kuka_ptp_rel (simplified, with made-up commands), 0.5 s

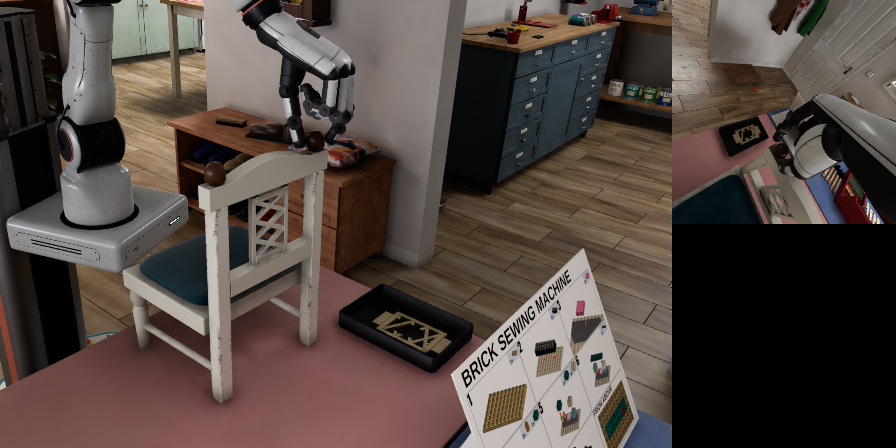R joints 26 9 78 3 76 -66, 636 -173 1145, 1 -1 -100, 98 22 1, 12, tips 4 43 177, 38 90 178, 10 63 105, -14 58 94, -30 57 85. Torso joints 410. Base. Camera 955 -1099 1460, -26 86 -44, 95 31 5

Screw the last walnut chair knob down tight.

GRIP(0.1)
SET_thumb({thumb_x 8.0, thumb_y 7.1, thumb_z 0.1})
SET_index({index_x -4.7, index_y -8.5, index_z -1.4})
